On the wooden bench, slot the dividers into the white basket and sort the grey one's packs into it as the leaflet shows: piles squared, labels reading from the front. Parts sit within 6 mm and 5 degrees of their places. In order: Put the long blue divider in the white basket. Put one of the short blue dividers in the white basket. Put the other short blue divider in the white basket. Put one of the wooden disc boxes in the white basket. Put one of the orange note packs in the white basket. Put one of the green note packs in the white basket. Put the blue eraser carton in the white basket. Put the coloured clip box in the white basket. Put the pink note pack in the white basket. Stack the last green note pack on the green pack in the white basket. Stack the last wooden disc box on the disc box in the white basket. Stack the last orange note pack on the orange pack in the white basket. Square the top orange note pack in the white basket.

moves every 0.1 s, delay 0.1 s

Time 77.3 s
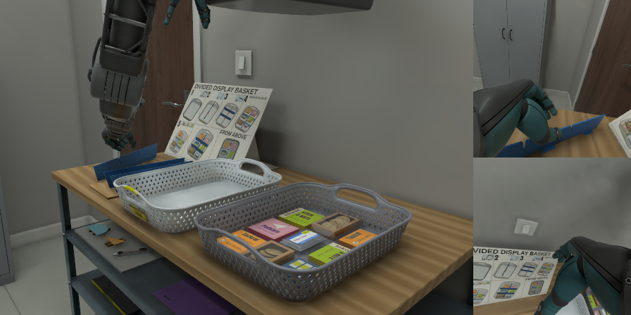C515 R460478572493600505599506515096t515488623i521606624m504606625r487607622e524404555 L412572571526572564587511452024t515472624i521434625m504434625r488433622e443512446

hold
hold
hold
hold
L499506501
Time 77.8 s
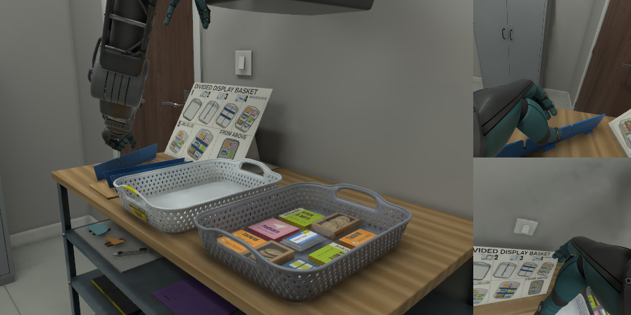C515 R460478572493600505599506515096t515488623i521606624m504606625r487607622e524404555 L412572572526572564587511452024t515472624i521434625m504434625r488433622e444512446

L499513502t500498500r500501500
L498518503t500499500i500501500m500501500
L498519503500499500500i500501500m499500500r500503500
L498517502t501495499i500502500m500501500
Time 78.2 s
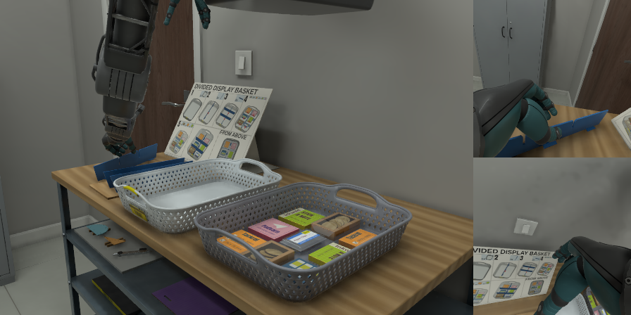C515 R460478572493600505599506515096t515488623i521606624m504606625r487607622e524404555 L412578572526572564587511452022t515471624i521434625m504434625r488434622e444511450

L501515500t500498500i500503500m500503500r500503500
L500511499t500496499i500502500m500501500
L500508499t500501500m500502500
Lt500497500i500502500
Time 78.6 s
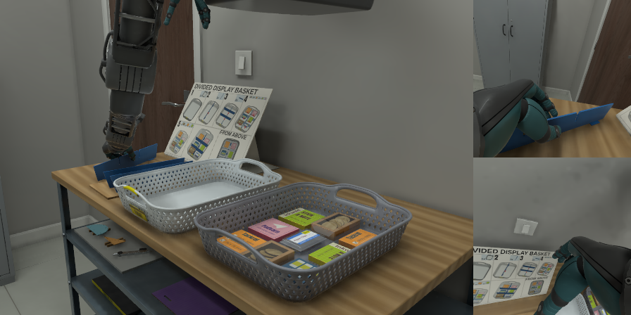C515 R460478572493600505599506515096t515488623i521606624m504606625r487607622e524404555 L412584572526572565587511452016t515468624i521437625m504436625r488437622e446507456

Lt500502500i500499500m500499500
Lt500501500i500499500m500501500
Lt500497500i500505500m500505500r500505500
Lt500497500i500505500m500505500
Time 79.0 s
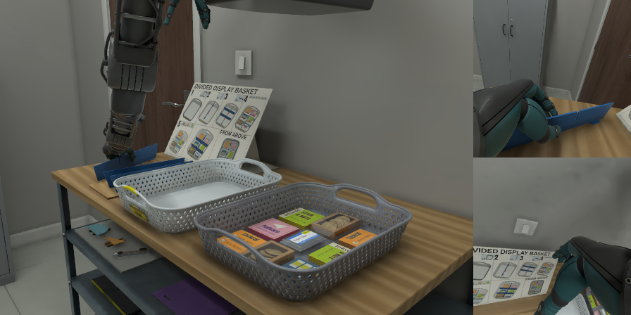C515 R460478572493600505599506515096t515488623i521606624m504606625r487607622e524404555 L412584573526572565587511453017t515469624i521437625m504436625r488437622e447507457

Lt500496500i500505500m500505500r500505500
Lt500497500i500505500m500505500r500505500
Lt500497500i500505500m500505500r500505500
Lt500497500i500506500m500505500r500505500
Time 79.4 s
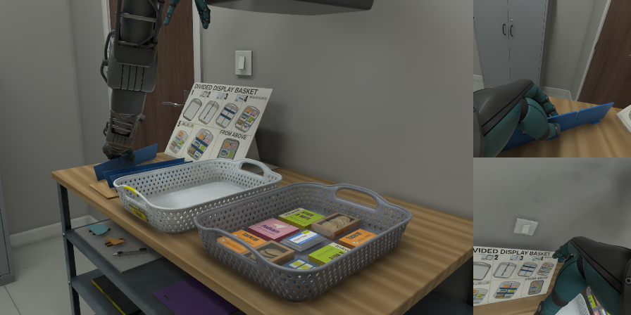C515 R460478572493600505599506515096t515488623i521606624m504606625r487607622e524404555 L412584573526572565587511453004t515464624i521445626m504444625r488445622e447507457

Lt500497500i500505500m500505500r500504500
Lt500499500i500502499m500501500r500505500
Lt500495498i500503498m500500499
Lt501491496i499505497m500500498
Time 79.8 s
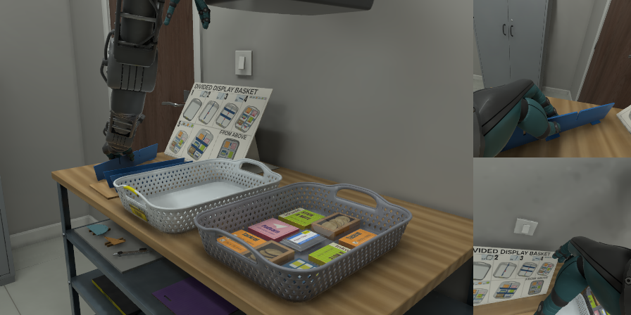C515 R460478572493600505599506515096t515488623i521606624m504606625r487607622e524404555 L412584573526572565587511453001t515463625i521447626m504448625r488450622e447507457

Lt501489496i499506497m500501498
L500500501t501491497m500501499r500502499
Li500507498
hold
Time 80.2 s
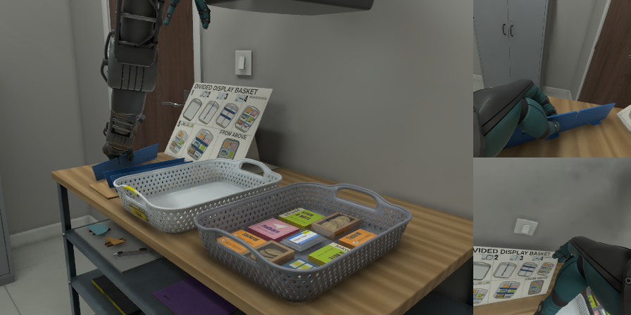C515 R460478572493600505599506515096t515488623i521606624m504606625r487607622e524404555 L412584573526572565587511453000t515461623i521447625m504448624r487451622e447507458

hold
Lm500501500
hold
L499495500
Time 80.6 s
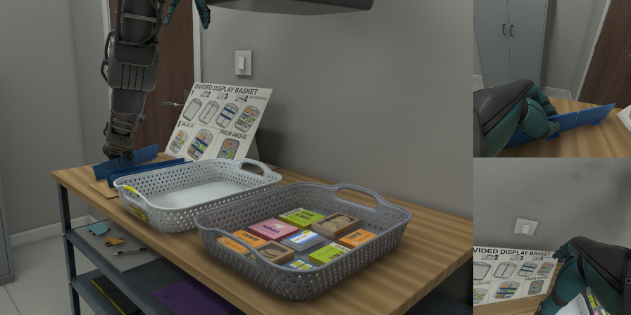C515 R460478572493600505599506515096t515488623i521606624m504606625r487607622e524404555 L412584573526572565587511453000t516462623i521447626m504448624r487451622e447506458

L499486500e490508482
L499474500
L501462500
L507457495500502500500
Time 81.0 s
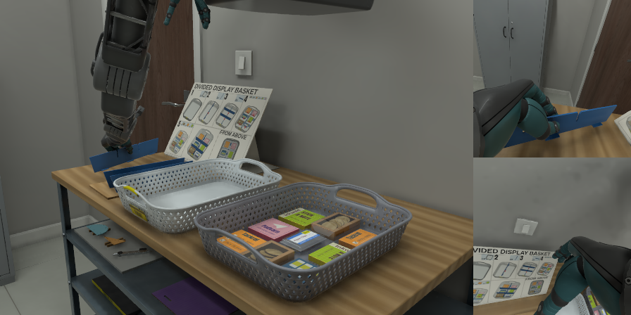C515 R460478572493600505599506515096t515488623i521606624m504606625r487607622e524404555 L411574573526572565588511453000t516462623i521447626m504448624r487451622e442510448

L513457485500503500500
L521468473500505499500
L529483463500507499500
L534495458500507500500
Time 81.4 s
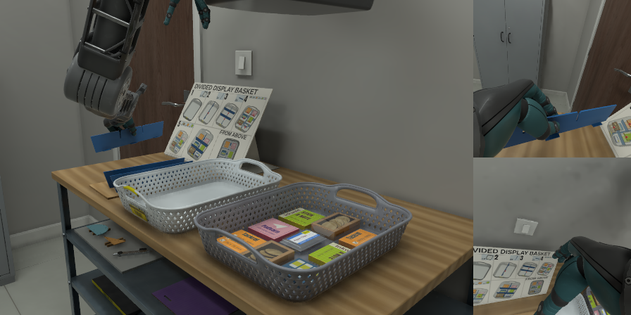C515 R460478572493600505599506515096t515488623i521606624m504606625r487607622e524404555 L418561565529572563585511449000t516462623i521447626m504448624r487451622e437514435

L534499456500507500500
L534500456501508500500e498503452
L533500456501508500500e497499453
L534500455500508499500
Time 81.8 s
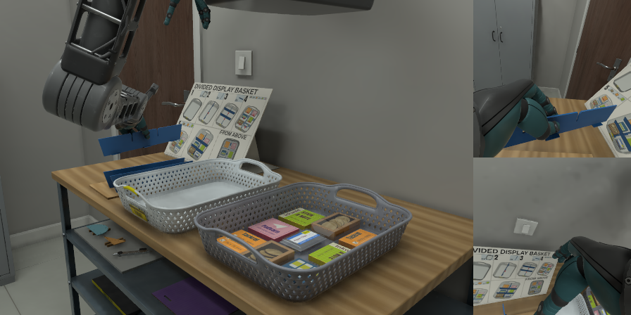C515 R460478572493600505599506515096t515488623i521606624m504606625r487607622e524404555 L433561546535572560579511440000t516462623i521447626m504448624r487451622e437517414

L534500456500508499500
L533500456500507500500
L533500456500507500500
L534500456500508500500e502489460
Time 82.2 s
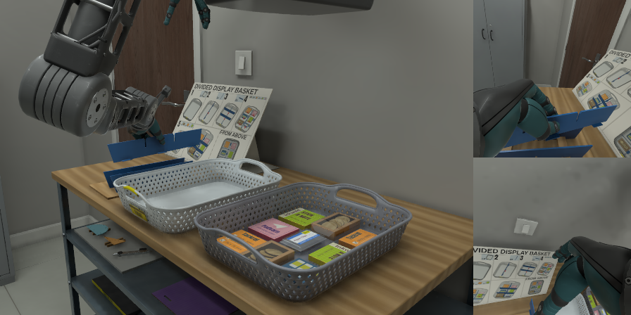C515 R460478572493600505599506515096t515488623i521606624m504606625r487607622e524404555 L450560524542572555572511431000t516462623i521447626m504448624r487451622e440515391

L533501456500508500500e501487462
L534501456500507499500t500492497i499507497r501503499e504485463
L534500456500507499500
L533501456500508500500
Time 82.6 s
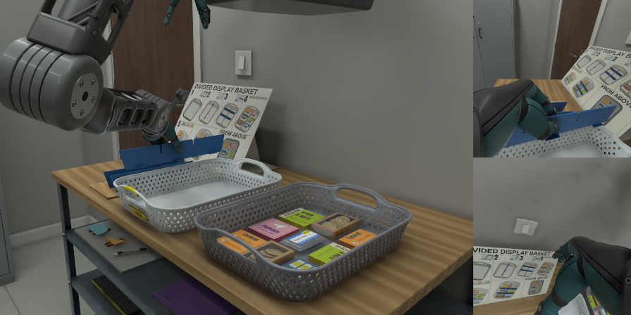C515 R460478572493600505599506515096t515488623i521606624m504606625r487607622e524404555 L463560508547572551565511425000t515462623i521447625m504448624r488452622e441511378

L533505457500508500500
L528515464500506500500
L519529475500504499500
L510534487
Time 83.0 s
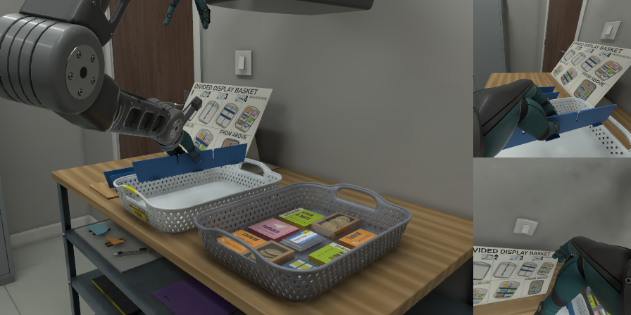C515 R460478572493600505599506515096t515488623i521606624m504606625r487607622e524404555 L476565491551572547558511419000t515462623i521448625m504448624r488452622e446504365

L503529495
L500519499
hold
hold
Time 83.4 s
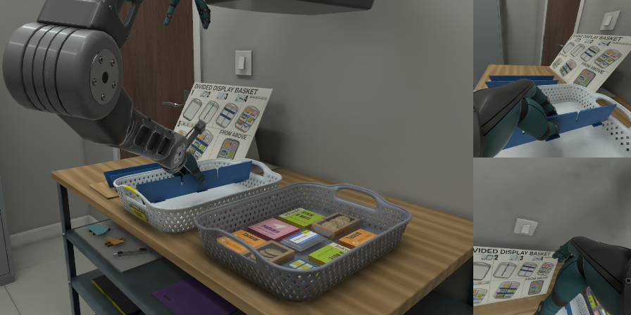C515 R460478572493600505599506515096t515488623i521606624m504606625r487607622e524404555 L477575489552572546557511419000t515462623i521448625m504448624r488452622e452506365

L500500500
hold
L500504500501499501500
L500510499502498502500
L501514498502498502500
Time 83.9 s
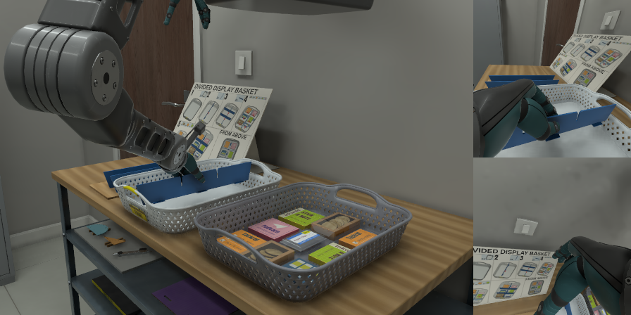C515 R460478572493600505599506515096t515488623i521606624m504606625r487607622e524404555 L477577489551572547558512419000t515462623i521448625m504448624r488452622e455507365

L501513498502498501500
L500512499
L500511500
L499508500t500496499i500503499r500501499
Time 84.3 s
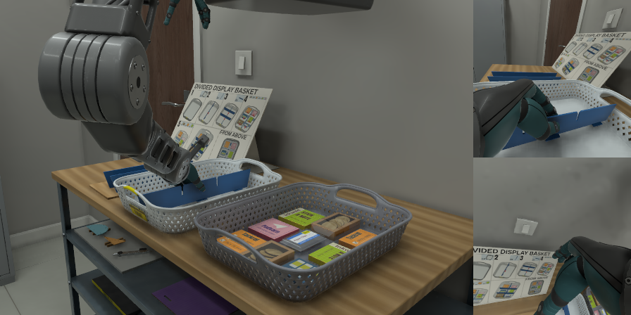C515 R460478572493600505599506515096t515488623i521606624m504606625r487607622e524404555 L477582488549571550559514421000t515462623i521448625m504448624r488452622e461509366

L500503500t500499500i500501500r500500501
Lt500502500i500498500m500498500r500498500
Lt500504500i500496500m500495500r500496500
Lt499507500i500488501m500491501r500488500
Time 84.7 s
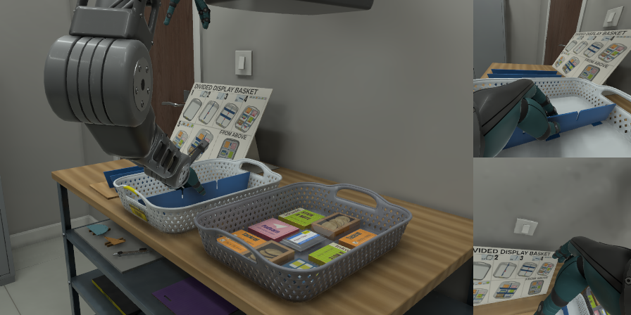C515 R460478572493600505599506515096t515488623i521606624m504606625r487607622e524404555 L477583488549571550559515421002t516464624i521446626m504447624r488451622e461509367

Li500491500m500492501r500490500
Lt500502501i500495500r500492499
Li500500499r500495500
Lm500499500
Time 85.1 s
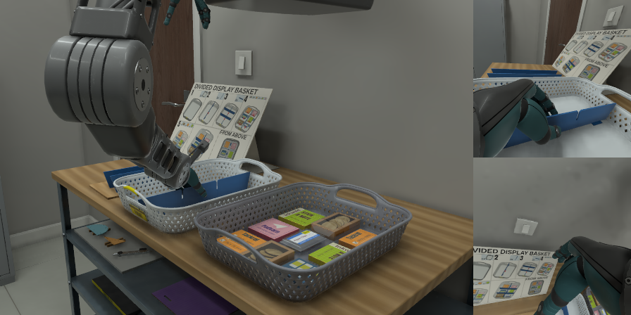C515 R460478572493600505599506515096t515488623i521606624m504606625r487607622e524404555 L477584488549571550559514421016t515469624i521437626m504439625r488440621e461509367

hold
hold
L500493500
L500483500
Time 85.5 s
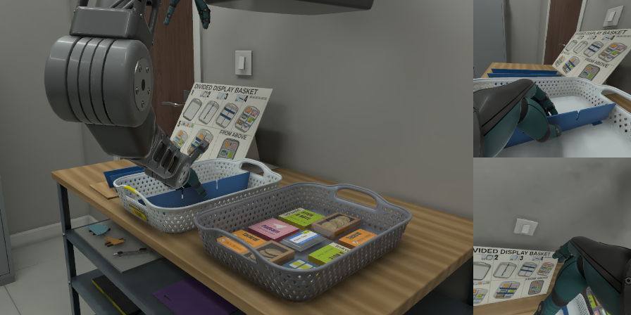C515 R460478572493600505599506515096t515488623i521606624m504606625r487607622e524404555 L477583488549571550559514421016t515469625i521438625m504438625r488437622e461509366

L500472500
L498466502t500501499m500499500
L486470513499501501500e468495503
L473478525t500501500i500499500m500498500r500499500e453500519
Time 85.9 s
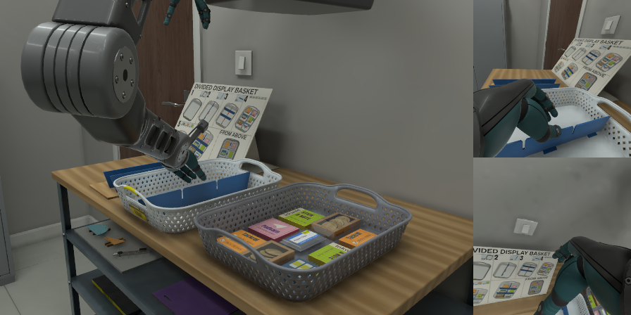C515 R461478571493600505599506515096t515488623i521606624m504606625r487607622e524404555 L475570490549572549559514420016t515469624i521438625m504437625r488437622e453506364

L463488533498501501500e448502530
L462496534498502501500t500501500i500498500r500498500
L461499534498502502500t500501500
L460499535498502502500t500502500m500499500
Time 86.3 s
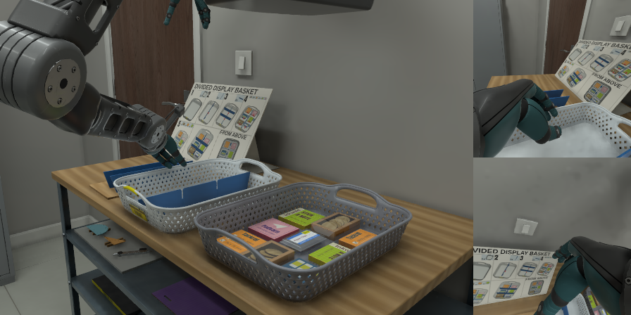C515 R460478572493600505599506515096t515488623i521606624m504606625r487607622e524404555 L459567504549574546557513419019t515470624i521436625m504436625r488435622e433506377

L460499535497502501500
L461499535497502501500i500499500m500499500r500499500
L461499534498502502500t500501500
L462500533498502502500t500501500i500499500m500499500r500499500
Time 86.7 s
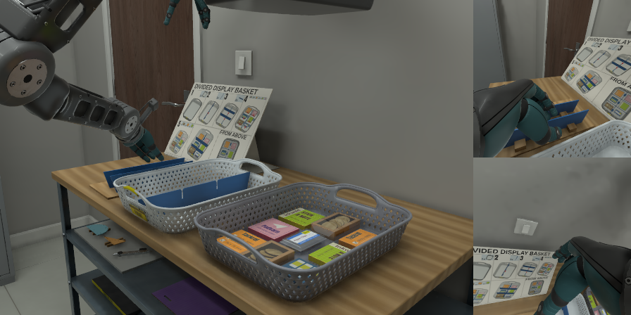C515 R460478572493600505599506515096t515488623i521606624m504606625r487607622e524404555 L442568519549577542554511416021t515472624i521435625m504435625r488434622e417502394

L465502531498502501500r500499500
L470504527498501501500
L480509518
L489512509
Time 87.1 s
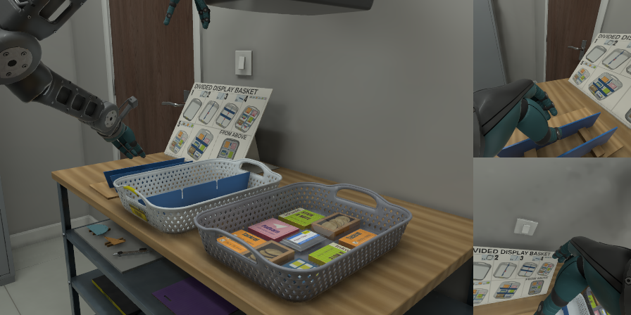C515 R460478572493600505599506515096t515488623i521606624m504606625r487607622e524404555 L430570529548578539552510415023t515472624i521434625m504434625r488433622e409496408

L496509503
hold
hold
L500500500500501500500
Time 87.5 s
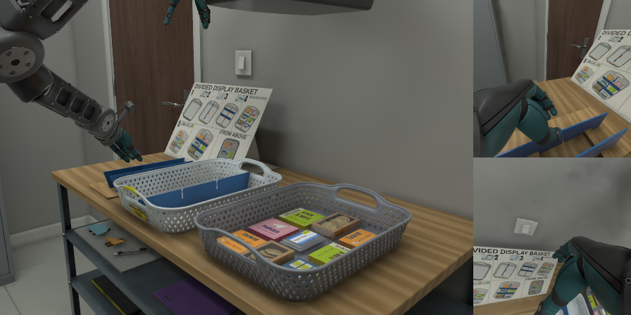C515 R460478572493600505599506515096t515488623i521606624m504606625r487607622e524404555 L429572530548579539552510415023t515472624i521434625m504434625r488433622e409496410

hold
hold
L501506498
L501512497t500499500m500499500r500501500
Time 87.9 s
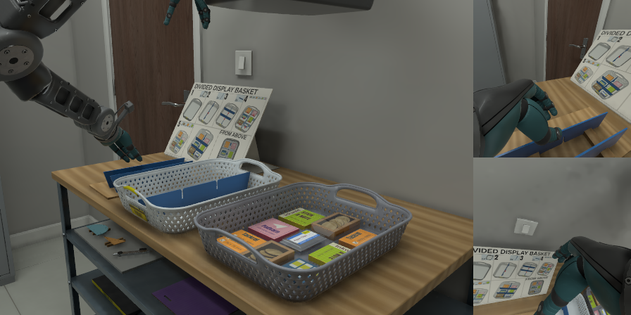C515 R460478572493600505599506515096t515488623i521606624m504606625r487607622e524404555 L429573530549579538551510415023t515472624i521434625m504434625r488433622e408496411

L501516497t500495499i500502500m500501500
L500517498t500498500m500502500r500502500
L500516499t500497499m500501500
L501513500t500500501i500502500m500502500r500502500
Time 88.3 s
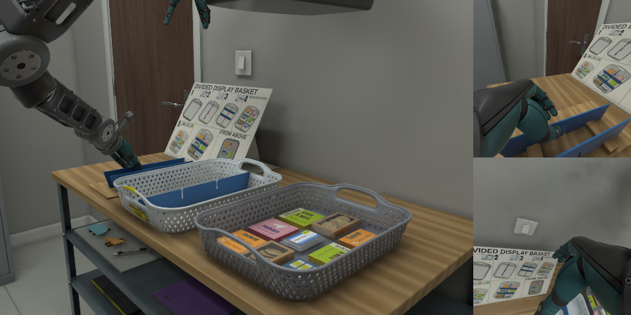C515 R460478572493600505599506515096t515488623i521606624m504606625r487607622e524404555 L429580529549578538551510415018t515469624i521436625m504435625r488435622e411499412

L500510500t500498500m501500500
L500507500t501494499i500504499m500501500
Lt500499500i500501500
Lt500502500i500499500m500501500
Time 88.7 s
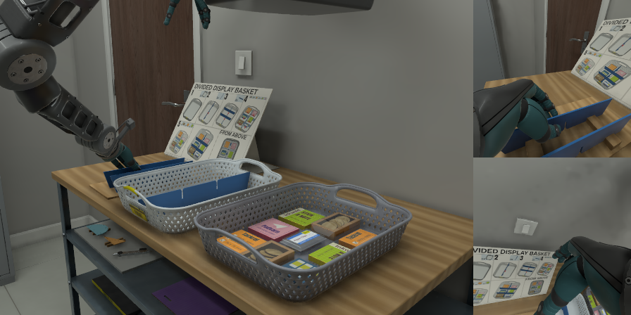C515 R460478572493600505599506515096t515488623i521606624m504606625r487607622e524404555 L429583529549578538551510415013t516466624i521439625m504436625r488436622e412500413

Lt499499501i500503501m500504501r500506500
hold
Lt500496500i500505500m500505500r500506500
Lt500495500i500506500m500506500r500506500
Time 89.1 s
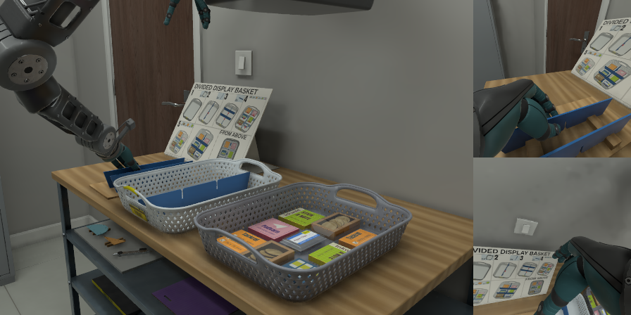C515 R460478572493600505599506515096t515488623i521606624m504606625r487607622e524404555 L429583529549579538551510415008t515465624i521442626m504440626r488442622e412500413

Li500506500m500506500r500506500
Lt500496500i500506500m500506500r500505499
Lt500499499i500502499m500501499r500505499
Lt500494498i499504498m500500499
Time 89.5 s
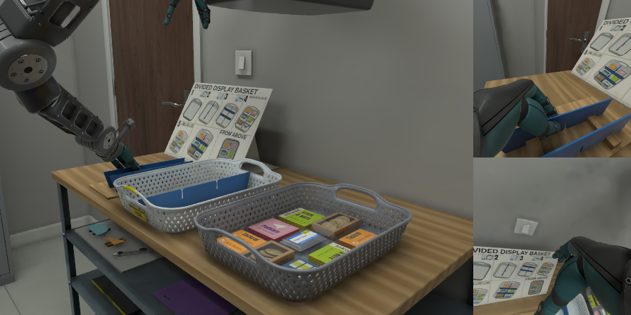C515 R460478572493600505599506515096t515488623i521606624m504606625r487607622e524404555 L429583529549579538551510415001t515462625i521446626m504447626r488448622e412500413

Lt501489496i499506497m500501498
Lt501488496i499507497
hold
L500499500r500502499
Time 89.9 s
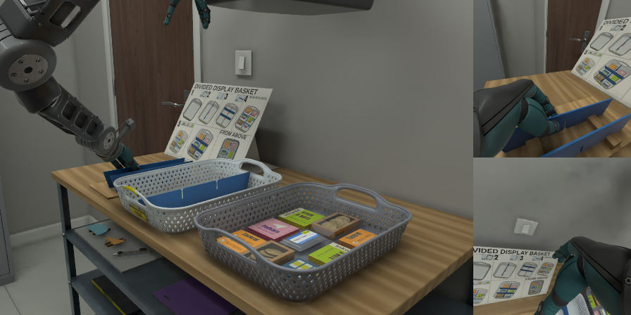C515 R460478572493600505599506515096t515488623i521606624m504606625r487607622e524404555 L429583529549579538551510415000t515461624i521446626m504447624r487450621e412500413

L500492500m500501500
L500482500
L500469500e488487491
L501460499500499500500
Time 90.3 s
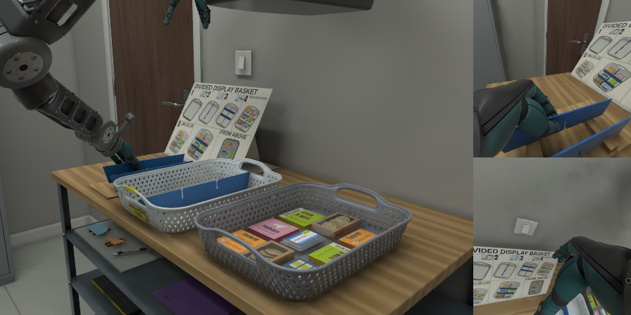C515 R460478572493600505599506515096t515488623i521606624m504606625r487607622e524404555 L429576529549579538551510415000t515461624i521446625m504447624r487451621e409497411

L505457495500496500500
L511460488500491500500
L517473481500486500500
L518487478500483500500e535525464
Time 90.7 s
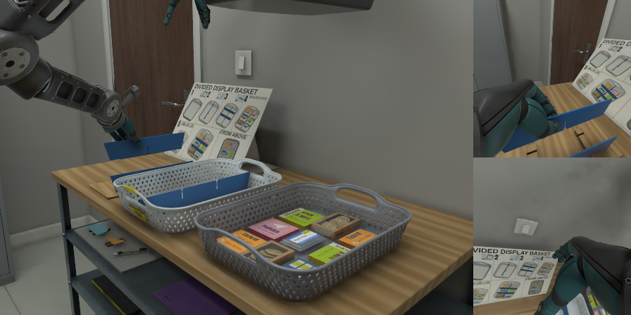C515 R460478572493600505599506515096t515488623i521606624m504606625r487607622e524404555 L433559525543579544562510422000t515461624i521446625m504447624r487451621e414500397

L519496477500481500500e541525468
L518499477501481500500
L520501477501481500500
L520502477500481500500
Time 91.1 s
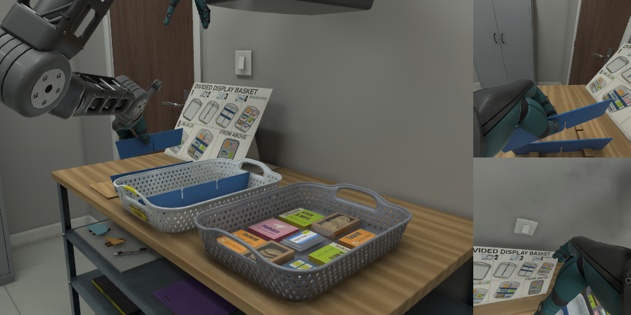C515 R460478572493600505599506515096t515488623i521606624m504606625r487607622e524404555 L440558515530579554581510442000t515461624i521446625m504447624r487451621e432509385

L521501477500481500500
L521501477500481500500e549512483
L521502477500481500500e548509486
L520501478500481500500e549506488
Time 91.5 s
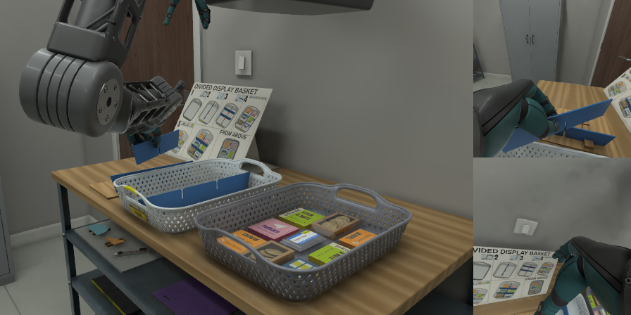C515 R460478572493600505599506515096t515488623i521606624m504606625r487607622e524404555 L446558507516579560593509463000t515461624i521446625m504447624r487451621e448513379

L521501478501481500500e548502490
L521501478501481500500e546500493
L521501478500481500500e543499495
L520501478500481500500e541497497
